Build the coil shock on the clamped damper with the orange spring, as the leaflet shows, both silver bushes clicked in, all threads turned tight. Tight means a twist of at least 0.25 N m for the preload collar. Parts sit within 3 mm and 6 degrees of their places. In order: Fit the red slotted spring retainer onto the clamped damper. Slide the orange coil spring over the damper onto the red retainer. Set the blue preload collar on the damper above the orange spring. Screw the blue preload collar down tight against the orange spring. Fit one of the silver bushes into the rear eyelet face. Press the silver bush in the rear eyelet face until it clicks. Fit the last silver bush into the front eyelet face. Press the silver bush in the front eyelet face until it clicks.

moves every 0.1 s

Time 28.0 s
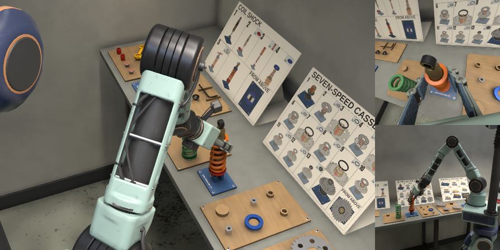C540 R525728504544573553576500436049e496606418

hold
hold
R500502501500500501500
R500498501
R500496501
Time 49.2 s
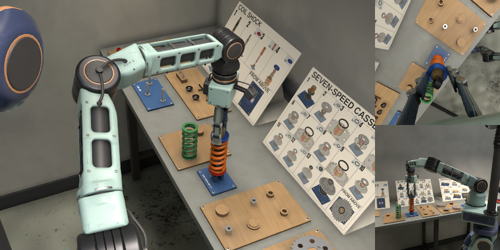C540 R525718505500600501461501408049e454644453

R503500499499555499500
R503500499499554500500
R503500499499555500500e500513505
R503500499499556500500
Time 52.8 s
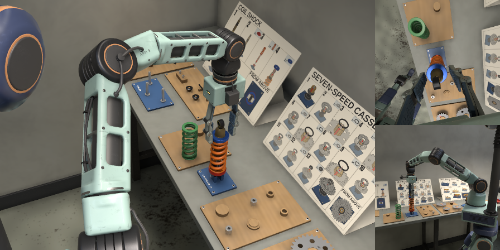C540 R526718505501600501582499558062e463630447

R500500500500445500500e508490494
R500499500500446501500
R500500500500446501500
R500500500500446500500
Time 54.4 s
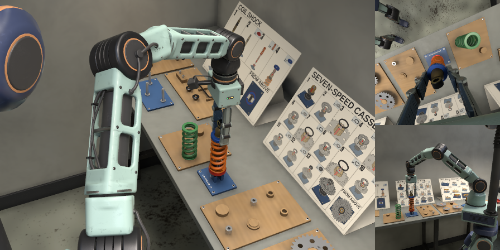C540 R526718505501600501473499596050e470622442

R501500499500541500500e490509507
R500500499500553500500
R500500500500556500500
R501500500500555500500
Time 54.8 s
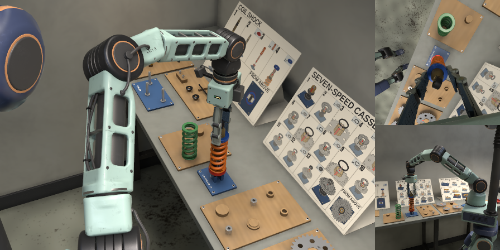C540 R526718505500600501549499587050e466626444

R501500500500554499500
R501500500500555499500
R501500500500555500500
R501500501500555500500e490515508
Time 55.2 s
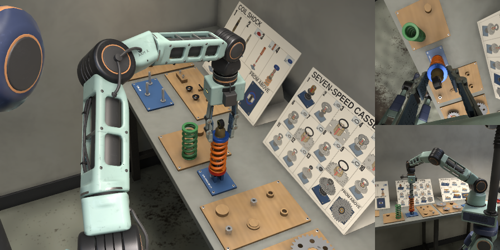C540 R525718505500600501598500522050e462630447

R501500501499555499500
R502500501499555499500
R502500501500555499500
R502500501500555499500
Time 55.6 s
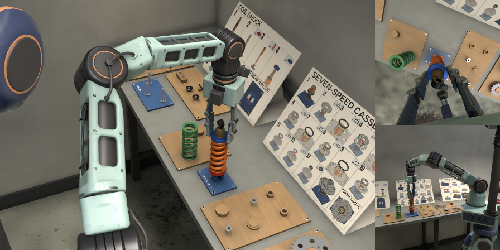C540 R525719505500600500582501442050e458637450

R502500501500555499500
R502500501500555499500
R503500500500555499500
R503500500500555499500e494515506
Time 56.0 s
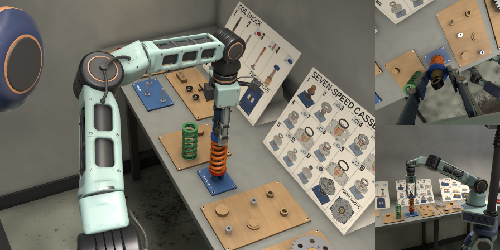C540 R525719505499600501513501401050e456641452

R503500500499555499500
R503500500499556499500
R503500500499555499500
R503500500499555499500
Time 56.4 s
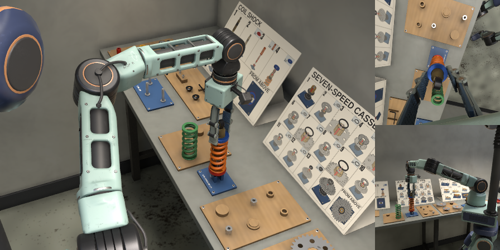C540 R525719505500600501434501425050e454646454

R503500499499554499500
R503500499499555499500
R502500499499556500500e499512504
R502500499499556500500
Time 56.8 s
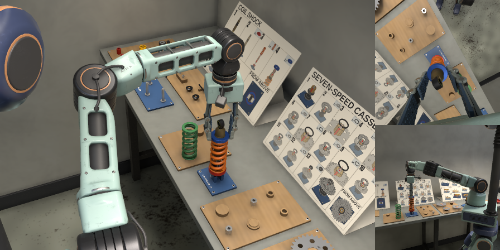C540 R525719505500600501400500497050e453651455

R502500499500554500500
R502500499500536500500
R502500499500514500500
hold
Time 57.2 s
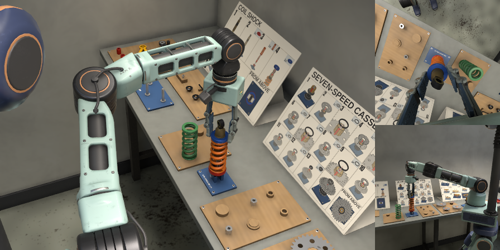C540 R525719505500600501408500540050e453653456

hold
R502499499500500500511
hold
R501500499
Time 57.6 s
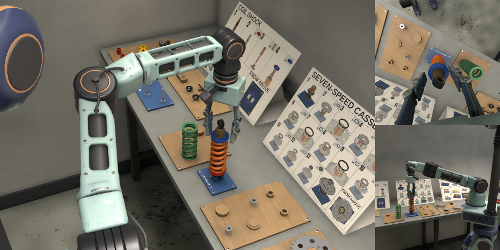C540 R526718505500600501408500540061e453653456

hold
R499501500499498500500
R500500500499481500500e500501500
R500500500500459500500
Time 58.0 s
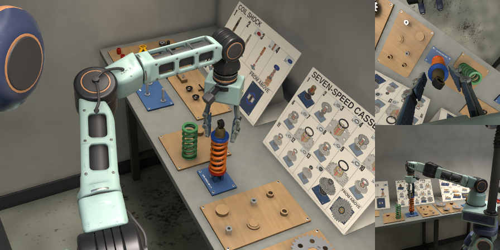C540 R526719505500600500402500520061e453653456

R500500500500448500500
R500500500500446500500
R500499500500445500500e502492498
R500499500500445500500
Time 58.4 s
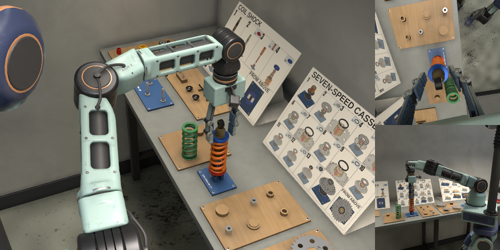C540 R526719505501600501419501441061e453649455

R500500500500446500500
R500500500500446500500
R500500500500446500500
R500500500500445500500e504491497
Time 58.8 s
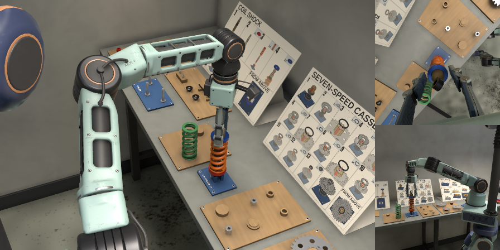C540 R526719505500600501489501401061e455644453

R500500500500445500500
R500500500500446500500
R500499500500446500500
R500499500500446500500
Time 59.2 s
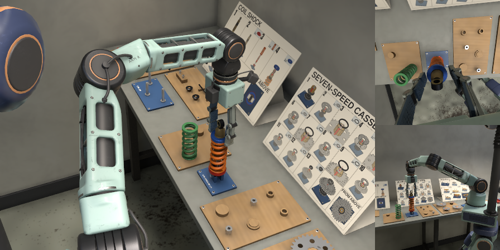C540 R526718505500600501566500425061e457639451

R500500500500446500500e505490496
R500500500500445500500
R500500500500445500500
R500500500500444500500
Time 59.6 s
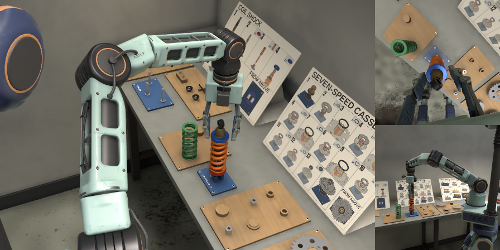C540 R526718505500600501600500499061e460634449

R500500500500446500500
R500499500500445500500
R500499500500445500500e508490495
R500500500500446500500
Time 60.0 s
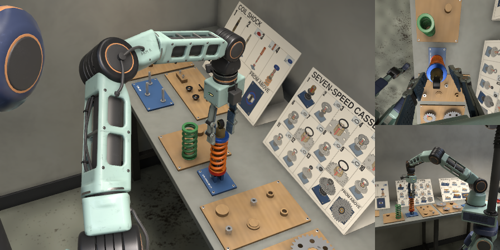C540 R526718505501600501568499573061e463629446

R500500500500445500500
R500500499500445501500
R500500500500446501500
R500500501500447500500
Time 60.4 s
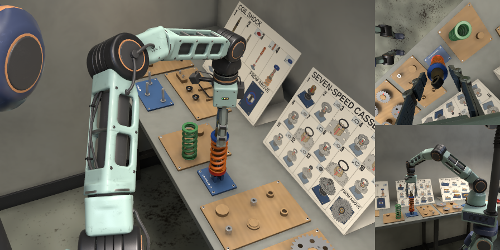C540 R526718505500600501492499600061e468624443

R499499500500464500500
R500499500500485500500
hold
R500501500500501500478
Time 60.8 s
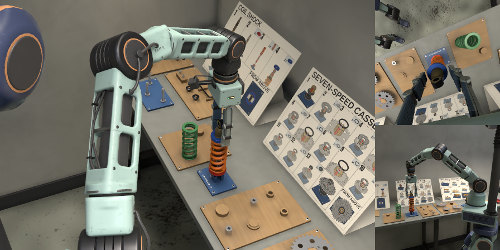C540 R526718505500600501469499595061e470622442

hold
R500500499500500500500
R500500499
hold
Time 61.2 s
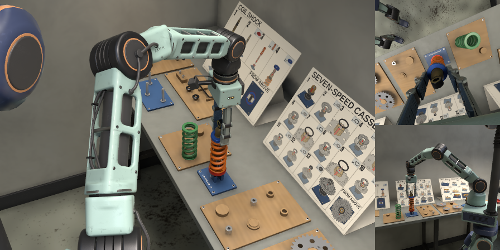C540 R526718505500600501469499595050e470622442

hold
R500500499499502500500
R500500499499519500500e493506504
R500500499500541500500
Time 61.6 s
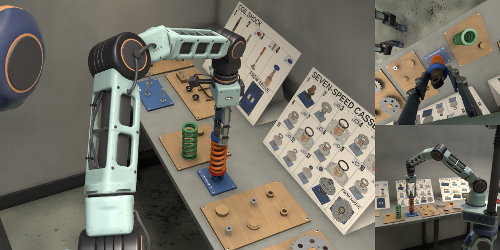C540 R526718505500600501489499599050e469623442

R500500499499552500500
R500500500499555500500
R500500500499555499500
R500500500499555499500
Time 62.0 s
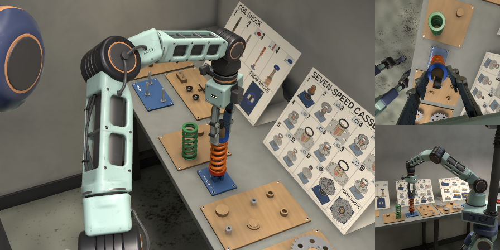C540 R526718505500600501566499575050e465627445

R500500501500555500500
R501500501500554500500e490514508
R501500501500555500500
R501500501500555500500
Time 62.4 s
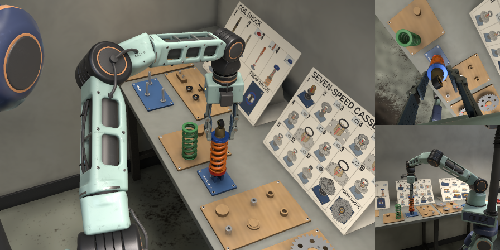C540 R525718505500600501600500502050e460633448

R502500501500555500500
R502500501500555499500
R502500501500555499500
R502500501500556499500
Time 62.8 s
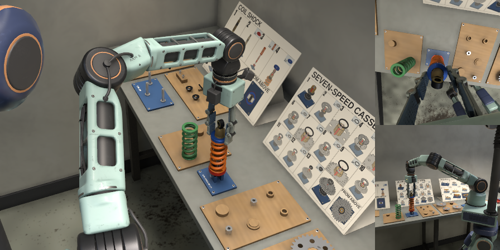C540 R525719505499600501568501427050e457638451

R503500501500555499500e494515506
R503500501500555499500
R503500501499555499500
R503500500499556499500
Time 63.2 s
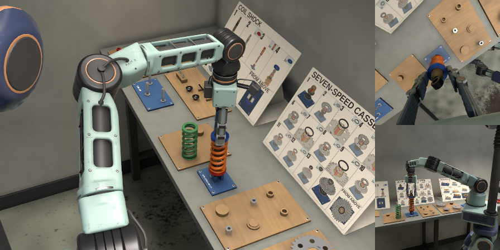C540 R525719505499600501492501400050e455643453

R503500500499556499500
R503500500499555499500
R503500499499555499500e498513505
R503500499499555499500
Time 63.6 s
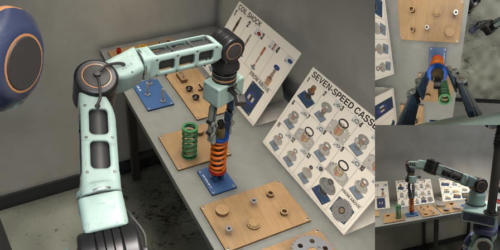C540 R525719505500600501420501440050e453648454

R503500499499555500500
R503500498499555500500
R503500498500556500500e500512504
R502500498500554500500
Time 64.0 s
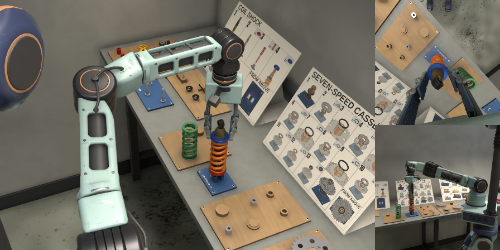C540 R525719505500600501402500519050e453652456

R502500498499536500500
R502500498499514500500
hold
hold
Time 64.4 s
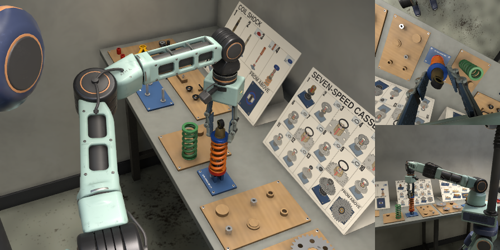C540 R525719505500600501408500540050e453654456

R501500498500500500512
hold
hold
hold
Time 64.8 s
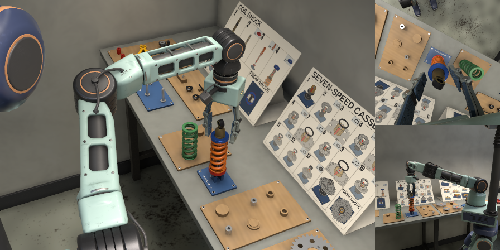C540 R526719505500600501408500540062e453654456

R500500500500498500500
R500500500500481500500
R500500500500460500500
R500500500500450500500
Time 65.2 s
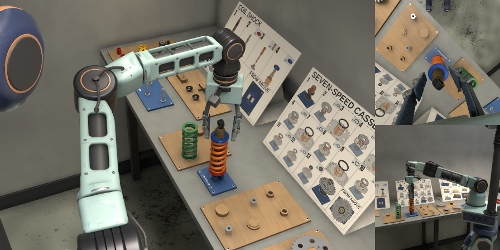C540 R526719505500600501400500501062e453652456

R500500500500448500500e502494499
R500500500500447500500
R501500500500447500500
R500499500500447500500
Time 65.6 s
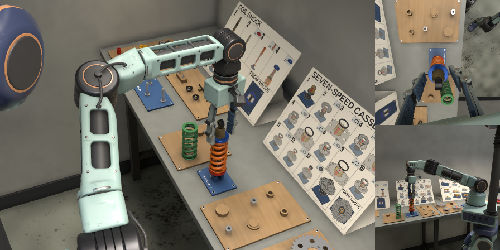C540 R526719505500600501430500429062e454648455

R500499500500447500500
R500500500500447500500e501493497
R500500500500448500500
R500500500500447500500
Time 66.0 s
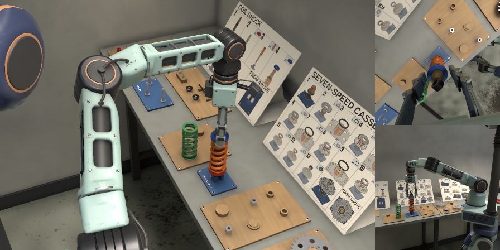C540 R526719505500600501503501400062e455644453

R500499500500447500500
R500500500500448500500
R500500500500448500500
R500500500500447500500e503490495
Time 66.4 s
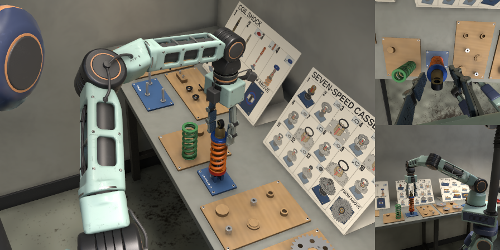C540 R526718505500600500574500433062e457639451

R500500500501448500500
R500500500500448500500
R500499500500447500500
R500499500500447500500
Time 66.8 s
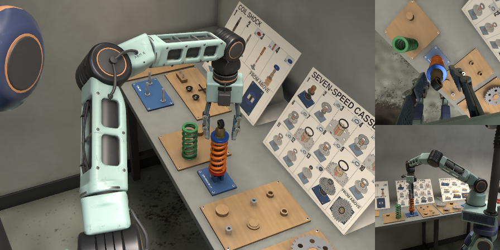C540 R526718505500600501600500507062e460634449

R500500499500449500500e506491495
R500500500500466500500
R499500500500486500500
hold
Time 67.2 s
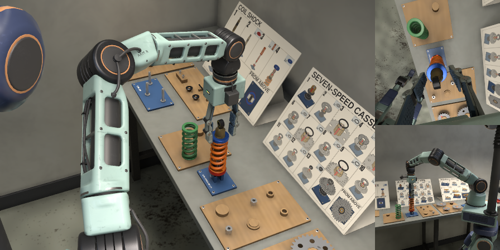C540 R526718505501600501588499547062e462631447

R500500500500500500477
hold
hold
hold
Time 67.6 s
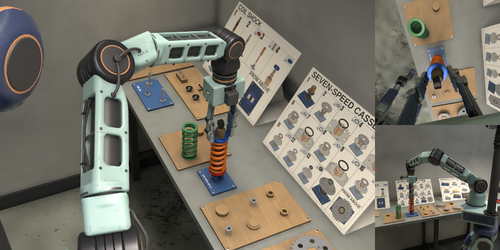C540 R525718505500600501588499547051e462631447

hold
hold
R501500501500502500500
R501500501500518500500
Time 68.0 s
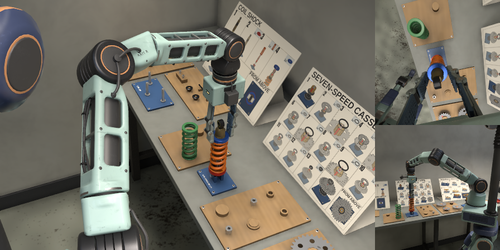C540 R525718505500600501591499542050e462631447

R501501501500538500500
R501501501500549500500
R502500501500551500500
R502500501500552500500
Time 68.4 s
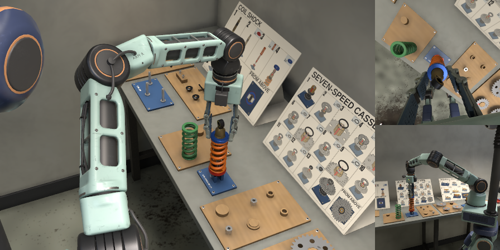C540 R525718505500600500596500473050e459635449

R502500501500552499500
R502500501500552499500e493514507
R502500501500552499500
R503500501500552499500
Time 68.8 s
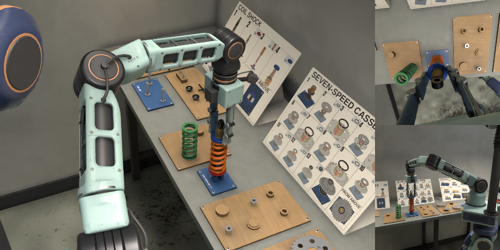C540 R525718505499600501550501413050e457640452

R503500500500552499500
R503500500500553499500
R503500500499552499500
R503500500499552499500e496515505
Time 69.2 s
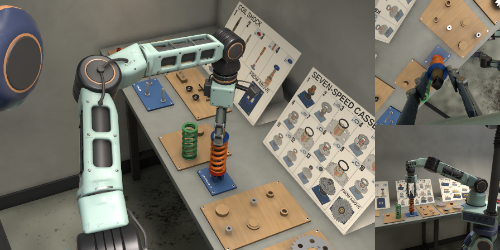C540 R525718505499600501475501403050e455644453

R503500500499552499500
R503500500499553499500
R503500499499552499500
R503500499499543499500
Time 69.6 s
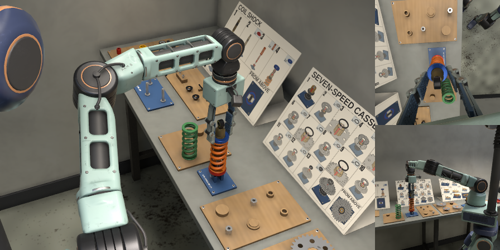C540 R525719505500600501415501447050e453649455

R503500499499532500500
R503500499499526500500
R502500499500524500500
R502500500500525499500e499507502
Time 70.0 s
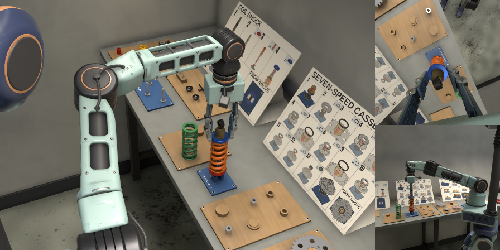C540 R525719505500600501401500483050e453650455

R502500500500525499500
R502500500500519500500
R500500500500497500500
hold
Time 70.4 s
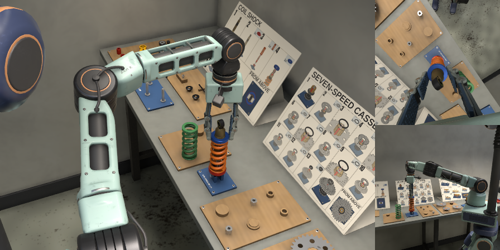C540 R525719505500600500400500494049e453652456

hold
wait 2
R500500500500498500518
hold
hold
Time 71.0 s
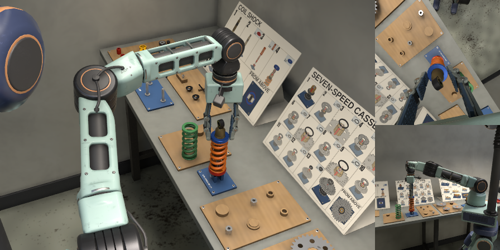C540 R525719505500600500400500493058e453652455

hold
R500499500500500500500
R500493500
R501485500
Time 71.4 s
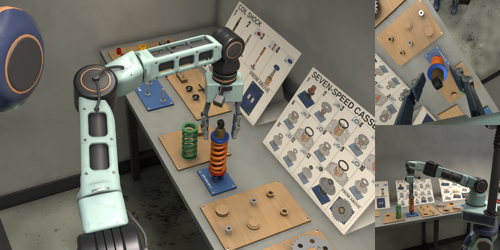C540 R525717505500600500400500493067e453651455

R501475500500498499500
R500469499499496498500
R499467498498491495500
R500471497496485491500
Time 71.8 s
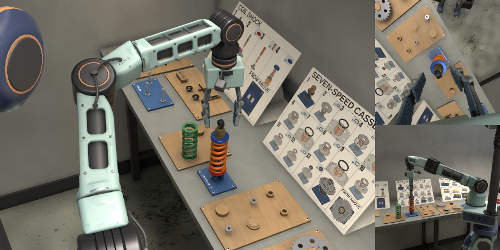C540 R526705504504600499401504486067e453646453

R501477495494479487500
R503485493493475484465e470505494
R507496489492473483500e464512493
R511504487491472483500
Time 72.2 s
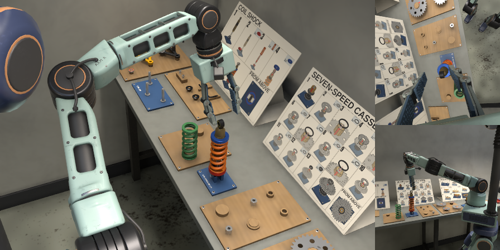C540 R527698501528596496416522451056e440647450

R514513484490472482500
R516520482490473481500
R518528481489474481500
R519535480488474482500
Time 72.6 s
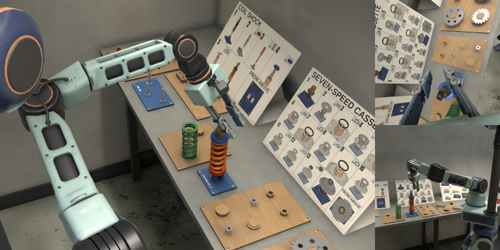C540 R534707494554584500452531418032e424656445

R519540480488475483500
R519545479487476483500
R517548481487478484500
R515550483488479486500
